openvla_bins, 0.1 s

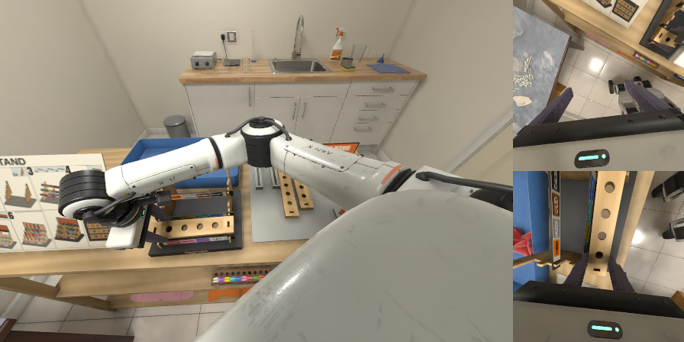R -265 165 488, -2 50 87, 9 86 -50, 47. L -450 191 145, 0 71 71, 80 -43 43, 128. Base. Head -37 45. Camera 562, 0 -71 -71

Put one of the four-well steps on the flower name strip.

128 129 129 128 129 128 74 128 128 128 128 128 128 255 128 128 128 128 128
